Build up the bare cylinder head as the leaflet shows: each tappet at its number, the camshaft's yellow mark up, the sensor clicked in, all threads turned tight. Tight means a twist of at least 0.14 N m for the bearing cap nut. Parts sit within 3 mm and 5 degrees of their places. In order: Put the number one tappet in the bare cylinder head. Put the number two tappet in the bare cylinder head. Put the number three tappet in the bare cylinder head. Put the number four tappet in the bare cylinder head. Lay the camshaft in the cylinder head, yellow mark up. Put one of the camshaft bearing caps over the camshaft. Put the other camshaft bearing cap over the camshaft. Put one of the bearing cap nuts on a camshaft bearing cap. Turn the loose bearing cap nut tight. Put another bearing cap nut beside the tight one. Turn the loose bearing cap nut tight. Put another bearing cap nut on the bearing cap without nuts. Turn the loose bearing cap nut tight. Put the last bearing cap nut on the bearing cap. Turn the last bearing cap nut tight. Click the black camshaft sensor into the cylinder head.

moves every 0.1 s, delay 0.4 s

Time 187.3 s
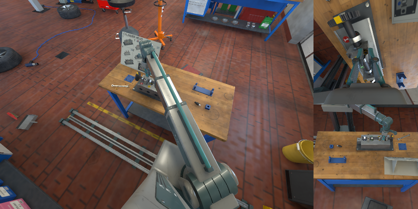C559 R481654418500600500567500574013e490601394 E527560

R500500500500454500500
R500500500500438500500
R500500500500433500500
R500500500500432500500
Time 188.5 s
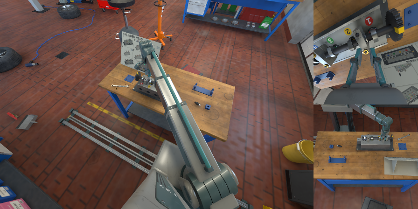C559 R481654418500600500425500566022e490601394 E527560

R500500500500431500500
R500500500500431500500
R500500500500431500500
R500500500500431500500
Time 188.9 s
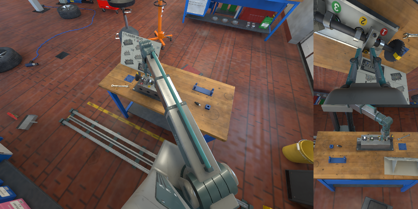C559 R481654418500600500401500488022e490601394 E527560

R500500500500431500500
R500500500500431500500
R500500500500435500485
R500501500500455500500
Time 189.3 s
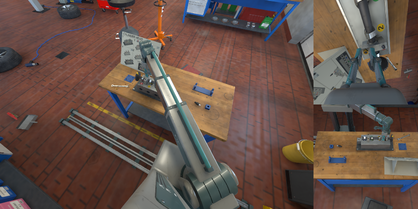C559 R481654418500600500442500418022e490601394 E527560

R500501500500477500500
R500500500500495500500
R500500500500506500500
R500500500500526500500
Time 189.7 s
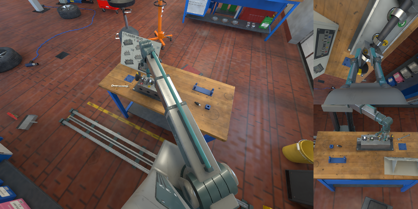C559 R481654418500600500519500402021e490601395 E527560

R500500500500547500500
R500500500500562500500
R500500500500567500500
R500500500500568500500
